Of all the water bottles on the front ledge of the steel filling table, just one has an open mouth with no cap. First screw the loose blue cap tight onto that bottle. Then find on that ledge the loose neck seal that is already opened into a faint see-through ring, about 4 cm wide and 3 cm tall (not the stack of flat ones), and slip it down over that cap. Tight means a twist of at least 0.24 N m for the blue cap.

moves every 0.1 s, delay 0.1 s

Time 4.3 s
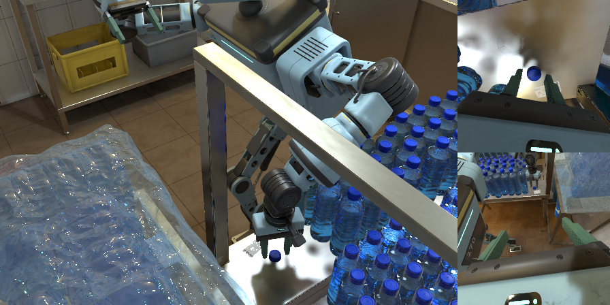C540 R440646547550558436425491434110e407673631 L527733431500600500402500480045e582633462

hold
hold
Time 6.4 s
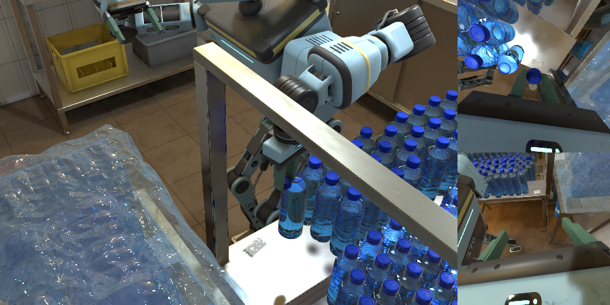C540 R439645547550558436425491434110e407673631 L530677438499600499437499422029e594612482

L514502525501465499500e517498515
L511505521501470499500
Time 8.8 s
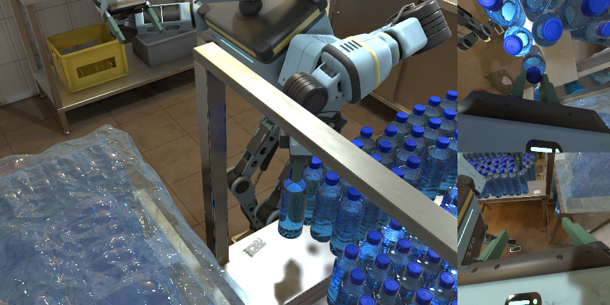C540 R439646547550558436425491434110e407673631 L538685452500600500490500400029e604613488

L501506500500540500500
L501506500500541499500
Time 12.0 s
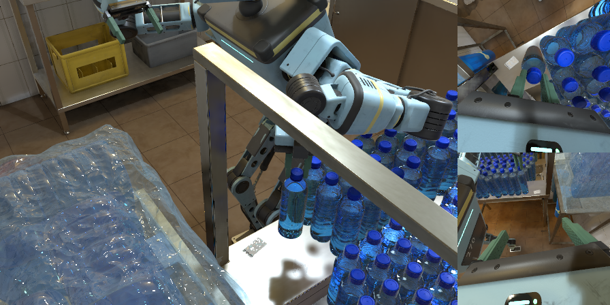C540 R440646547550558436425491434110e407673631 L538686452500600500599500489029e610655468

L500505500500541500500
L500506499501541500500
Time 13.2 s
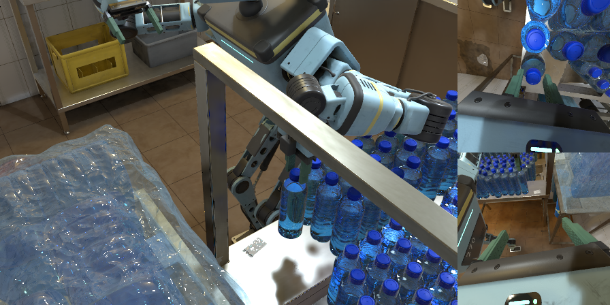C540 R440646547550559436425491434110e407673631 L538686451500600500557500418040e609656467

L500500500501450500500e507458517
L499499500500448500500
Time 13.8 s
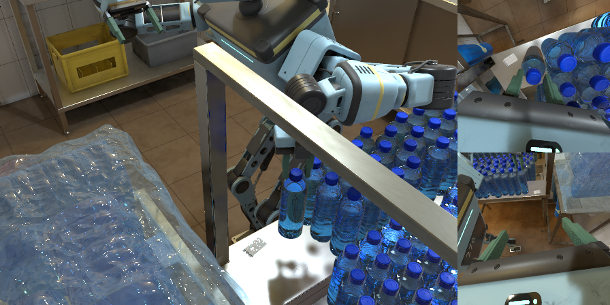C540 R440646547550558436425491434110e407673631 L538686452500600500599500513040e612639474

L500500500500449501500
L500500500500448501500
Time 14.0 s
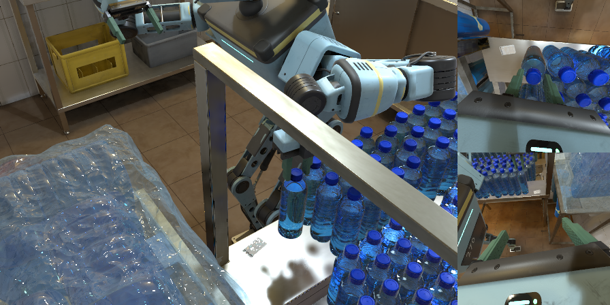C540 R440645547550558436425491434110e407673631 L538686452501600500587499550040e611635476

L500500500500448500500
L500500500500448500500
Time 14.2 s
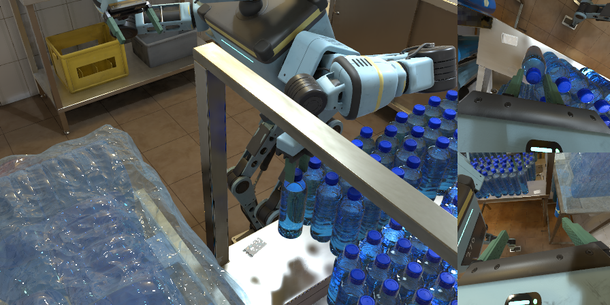C540 R440645547550558436425491434110e407673631 L538686452500600500562500579040e611630479

L500500500500447501500
L500500500500447501500
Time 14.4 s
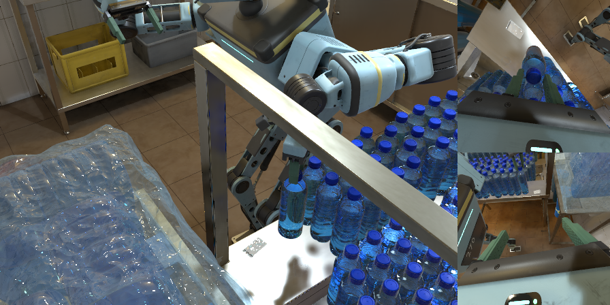C540 R440645547550558436425491434110e407673631 L538686452501600500527500596040e609626481

L500499500500447501500
L500500500501447500500
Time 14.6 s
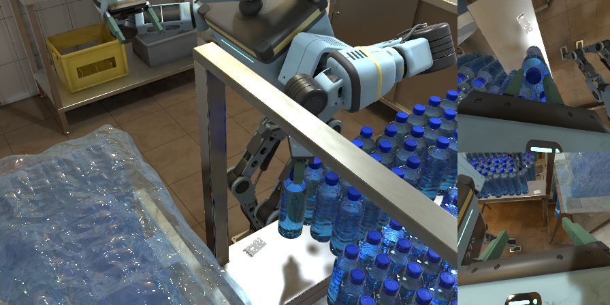C540 R440645547550558436425491434110e407673631 L538686452500600500489500599040e608621484

L500500500501448500500
L500500500500449500500e491485510
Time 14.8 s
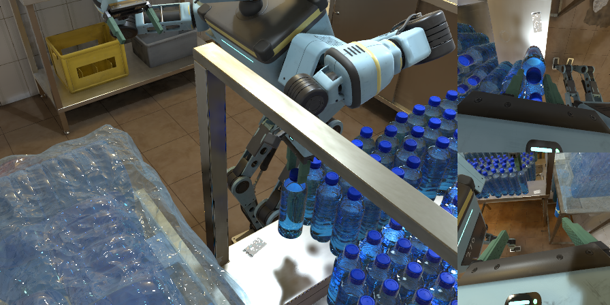C540 R440645547550558436425491434110e407673631 L538686452500600500451500587040e605616487

L500500500500449500500e496493506
L500500500500450501500e498496503
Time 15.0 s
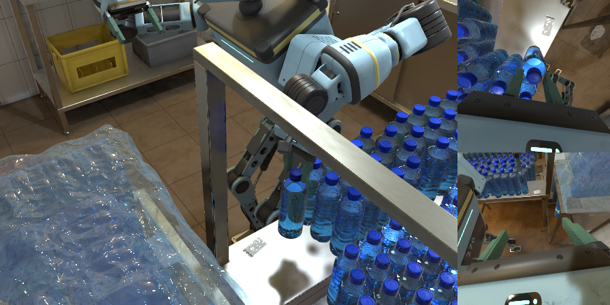C540 R439646547550558436425491434110e407673631 L538686452500600500422500562040e603612489

L500500500500451501500e499497502
L500500500500452500500e503505497
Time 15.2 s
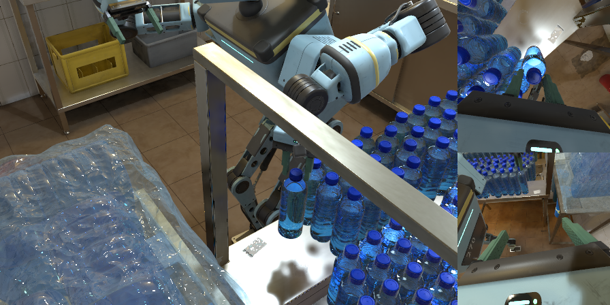C540 R440645547550558436425491434110e407673631 L538686452500600500405500530040e603611490

L500500500500456500500e508515491
L500500499500469500500e508514491
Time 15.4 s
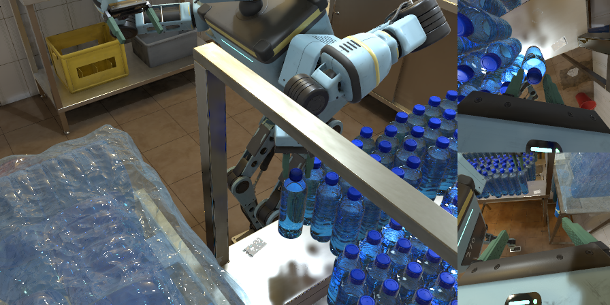C540 R440646547550558436425491434110e407673631 L538686452500600500400500495040e603612489

L500500500
hold
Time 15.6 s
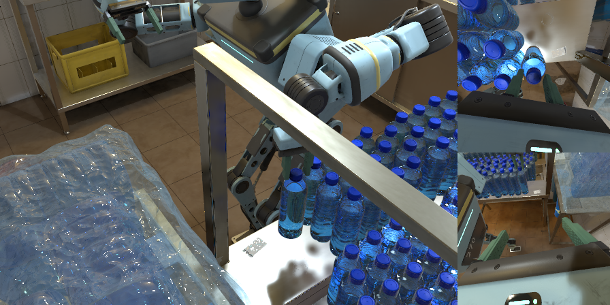C540 R440645547550558436425491434110e407673631 L538686452500600500405500470040e605615487

L499500501500500500500
L500500500
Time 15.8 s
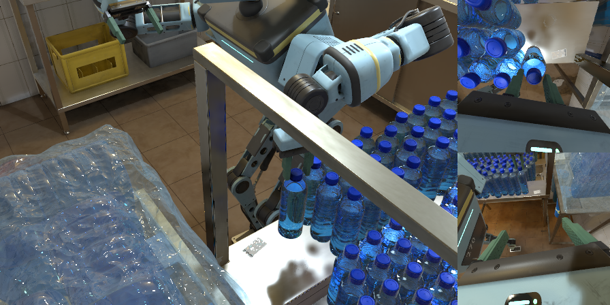C540 R440645547550558436425491434110e407673631 L538686452500600500405500468040e605615487

L501500499500500500460
hold
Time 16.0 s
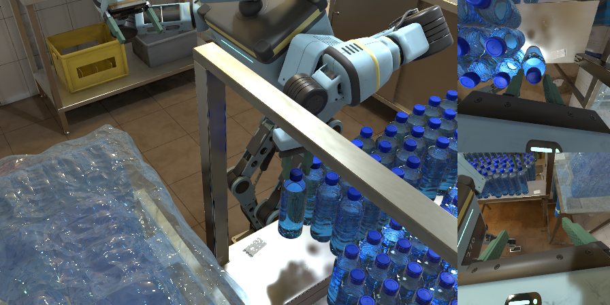C540 R439646547550558436425491434110e407673631 L538686452500600500405500468040e605615487

L500500500
hold
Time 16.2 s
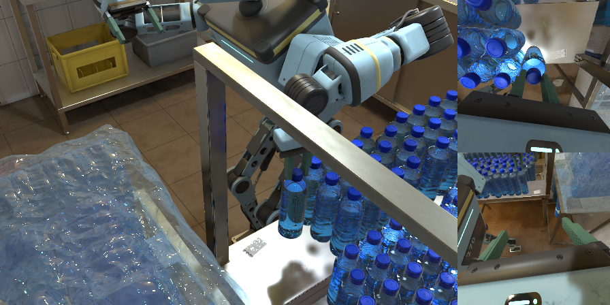C540 R440646547550558436425491434110e407673631 L538686452500600500405500468030e605615487

L500503500
L500506500
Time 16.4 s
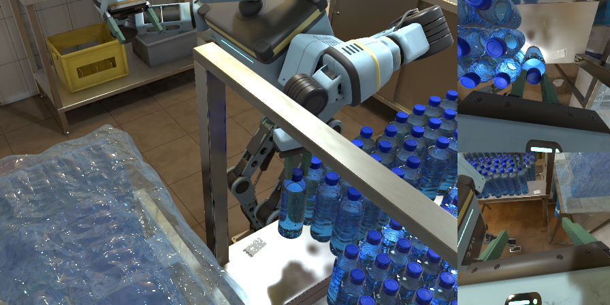C540 R439646547550558436425491434110e407673631 L538686452500600500405500468030e605615487

L500509500
L500512500
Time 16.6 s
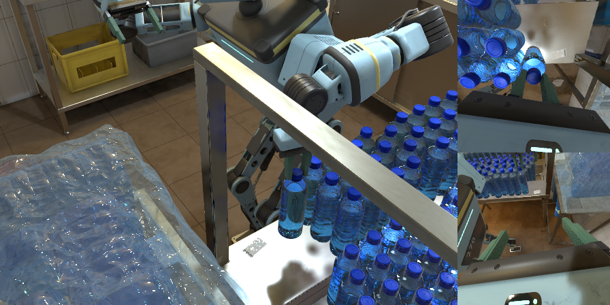C540 R440645547550558436425491434110e407673631 L538686452500600499405500468030e605615487

L500514500
L500516500
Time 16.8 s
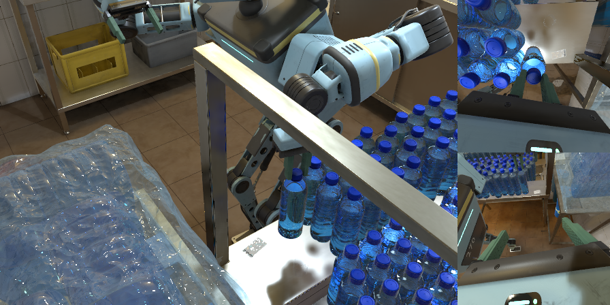C540 R440645547550558436425491434110e407673631 L538686452500600499405500468030e605615487

L500517500
L501517499502506500500
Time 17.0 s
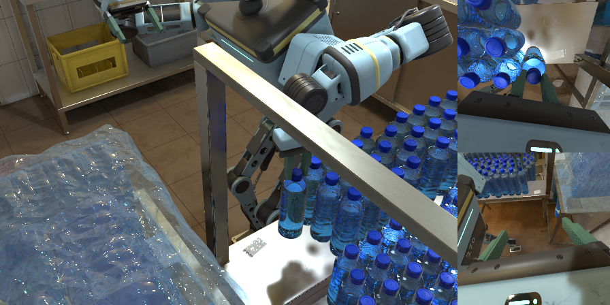C540 R440645548550558436425491434110e407673631 L538686452500600499405500467030e605615487

L501517499502514500500
L501518499502519499500
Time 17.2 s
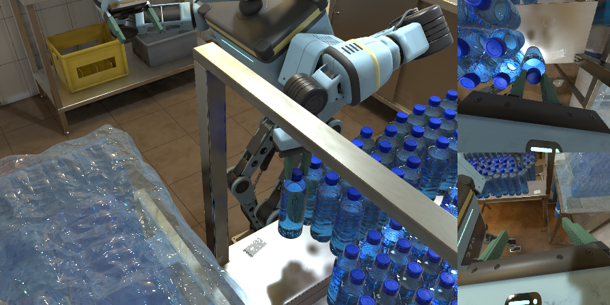C540 R440646548550558436425491434110e407673631 L538686452500600499404500470030e605616487

L502518499502520499500
L502518498503526499500
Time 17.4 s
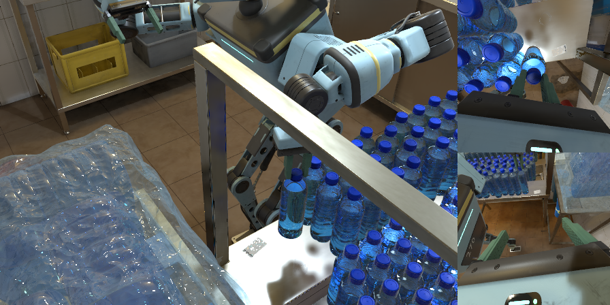C540 R440646548550558436425491434110e407673631 L538686452500600500401500484030e606617485

L502518498502535499500
L502517499502541499500
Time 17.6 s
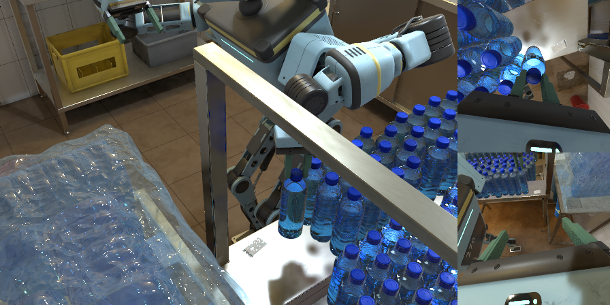C540 R439646548550558436425491434110e407673631 L538686452500600500400500495030e607620484

L502518499502542499500
L502518499502542499500
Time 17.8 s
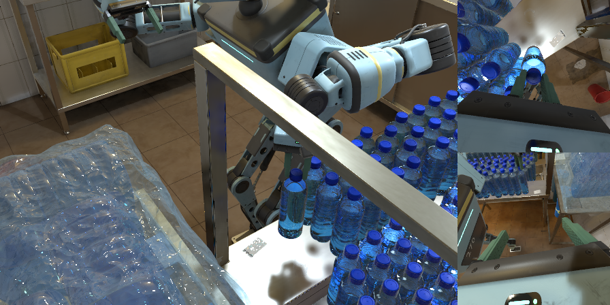C540 R439646548550558436425491434110e407673631 L538686452500600500405500530030e608624482

L502518499501542499500
L502518498501541499500
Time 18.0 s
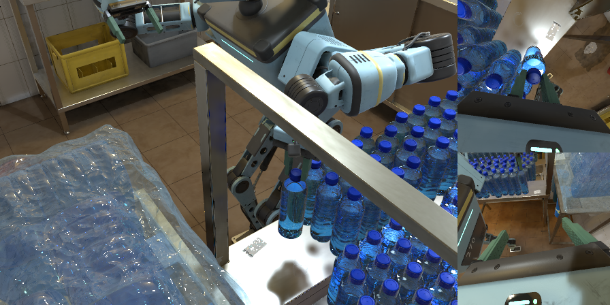C540 R439645548550558436425491434110e407673631 L538686452500600501418499557030e610628480

L502518499502539499500
L502518499502536499500
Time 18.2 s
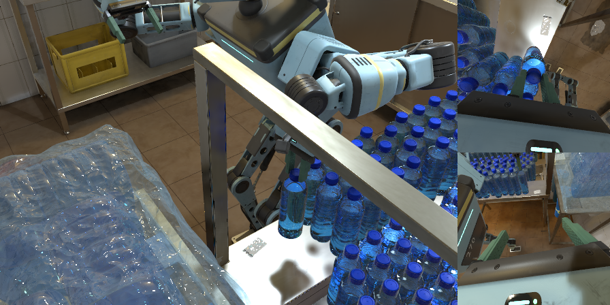C540 R439645548550558436425491434110e407673631 L538686452500600500439499579030e611631478

L502518499501531499500
L502518498501526498500
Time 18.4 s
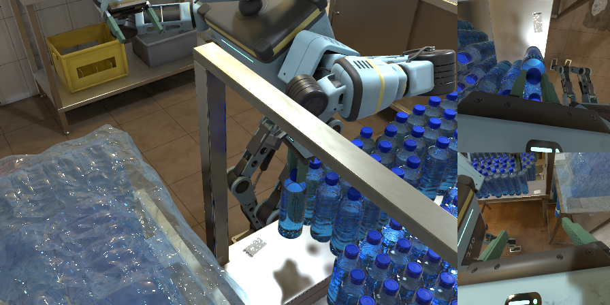C540 R439645548550558436425491434110e407673631 L538686452499600501456499590030e611635477

L502518498501523498500
L502518498501520499500
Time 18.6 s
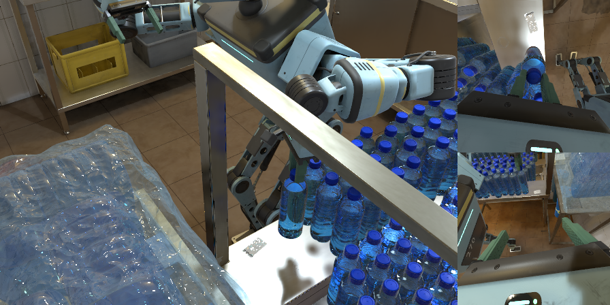C540 R439645548550558436425491434110e407673631 L538686452500600501480499598030e611637476

L502518499501518499500
L501518498501516499500
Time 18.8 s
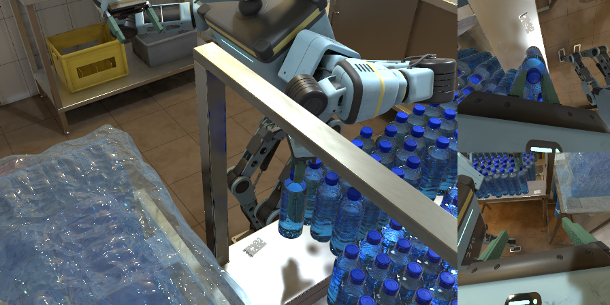C540 R439645548550558436425491434110e407673631 L538686452500600501491499600030e612638475

L501518498501515499500
L500517498501515499500
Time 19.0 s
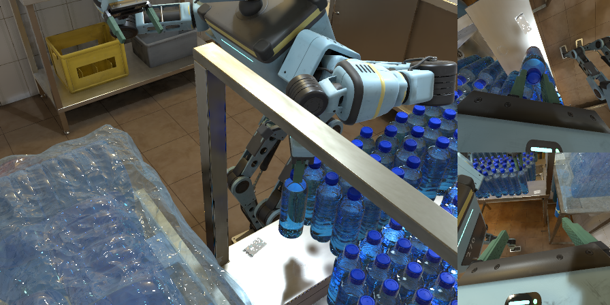C540 R440645548550558436425491434110e407673631 L538686452500600501504499600030e612639475

L500517498501511499500
hold
